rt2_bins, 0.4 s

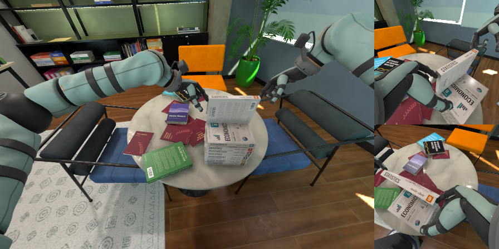R 592 -194 1035, -53 47 -71, 84 14 -53, 40, tips 13 3 104, 13 74 105, 5 37 63. L 574 7 1022, -26 -62 -74, -96 24 14, 40, tips 12 -3 105, 14 -76 105, 5 -37 62. Base. Head 7 31. Camera 202 8 1284, 71 11 -70, 12 -99 -3

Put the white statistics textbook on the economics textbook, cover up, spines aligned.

0 102 125 121 128 128 128 129 128 128 128 128 128 128 128 128 128 102 127 121 128 128 128 119 128 128 128 128 129 128 128 128 128 128 128 128 128 128
